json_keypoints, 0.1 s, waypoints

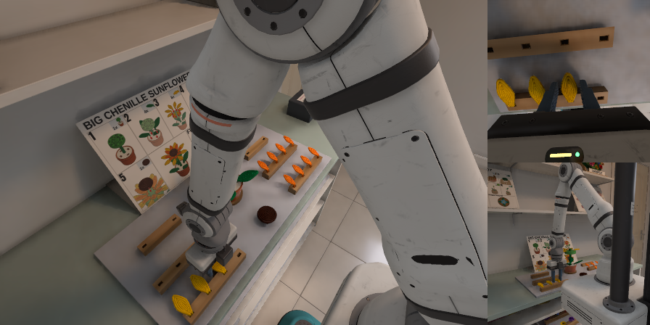R 423 63 42, 1 0 -100, 2 -100 0, 37. Base. Camera 218 222 644, 43 -55 -71, -78 -63 2
{"arm": {"points": [421.8, 62.6, 162.3, 422.2, 90.8, 42.3, 423.4, 34.3, 42.3]}, "base": [0.0, 0.0, 0.000]}

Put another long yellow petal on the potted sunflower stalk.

{"arm": {"points": [421.2, 63.1, 163.3, 422.4, 72.5, 43.2, 422.8, 52.5, 43.3]}}
